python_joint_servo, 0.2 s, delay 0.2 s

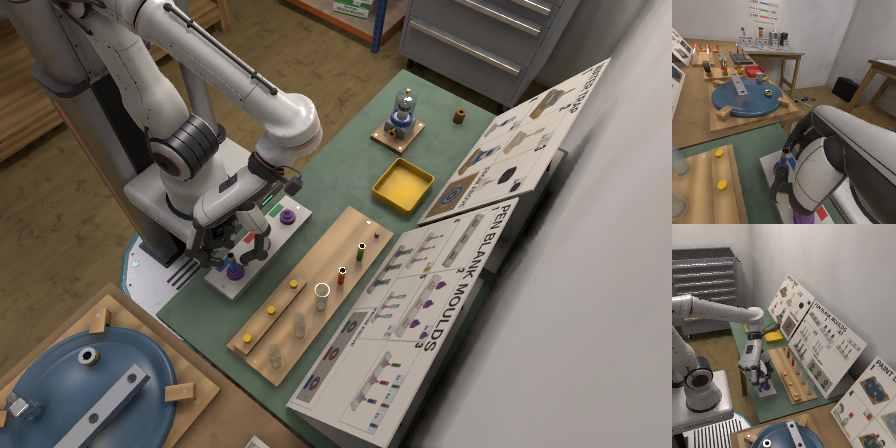R joints -9 -24 138 -75 107 127, 340 -149 54, 31 -32 -90, -70 -71 2, 14, tips 24 41 154, 25 90 156, 9 62 97, -15 59 85, -31 57 77. Torso joints 296. Camera 673 -351 802, -27 45 -85, 81 58 6
arm.servo_j([-0.149, -0.416, 2.401, -1.306, 1.867, 2.222])
arm.gripper.move(0.014)
arm.move_thumb(0.024, 0.041, 0.154)
arm.move_index(0.025, 0.090, 0.156)
arm.move_middle(0.009, 0.062, 0.097)
arm.move_ring(-0.015, 0.059, 0.085)
arm.move_little(-0.031, 0.057, 0.077)
torso.move(0.296)

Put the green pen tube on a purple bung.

arm.servo_j([-0.148, -0.432, 2.378, -1.325, 1.908, 2.176])
arm.gripper.move(0.011)
arm.move_thumb(0.024, 0.044, 0.155)
arm.move_middle(0.009, 0.062, 0.105)
arm.move_ring(-0.014, 0.056, 0.092)
arm.move_little(-0.030, 0.055, 0.083)
